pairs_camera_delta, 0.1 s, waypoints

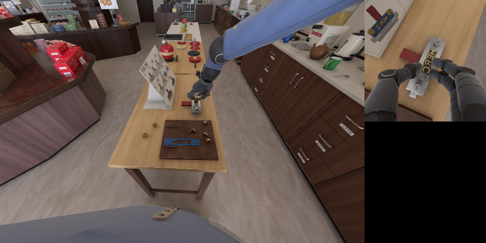R 91 -156 776, -14 25 96, 95 -25 20, 21, tips 0 -20 176, 15 26 178, -15 21 177. Camera 1370, 0 -68 -74

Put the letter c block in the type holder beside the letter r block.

position x=-1 y=+6 z=+7 rotation rx=-0.3 ry=+0.1 rz=-0.2 grip=-14 thumb thumb_x=+0 thumb_y=+6 thumb_z=-2 middle middle_x=+0 middle_y=-8 middle_z=-3
